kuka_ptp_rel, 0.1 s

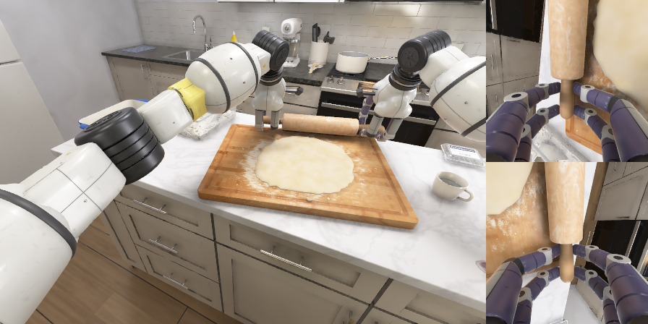R joints 82 34 -55 72 56 -94 35, 993 -443 74, 45 -5 -89, 89 -12 45, 19, tips 29 -23 232, 29 22 232, -29 25 233, -29 -26 234. L joints 92 -7 -67 38 -124 81 -146, 1045 -48 74, 49 -7 -87, -86 12 -49, 19, tips 29 21 234, 29 -23 234, -29 -26 234, -29 25 234. Torso joints 540. Camera 160 5 491, 81 5 -58, 6 -100 0

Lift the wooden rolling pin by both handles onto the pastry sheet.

R: PTP_REL {A1 0.56, A2 0.10, A3 0.24, A4 0.78, A5 0.31, A6 -1.08, A7 0.44}
R: GRIP(4.8)
L: PTP_REL {A1 -0.01, A2 0.58, A3 1.44, A4 1.68, A5 -0.97, A6 1.57, A7 0.34}
L: GRIP(3.7)
SET_torso({t1 -2.2})
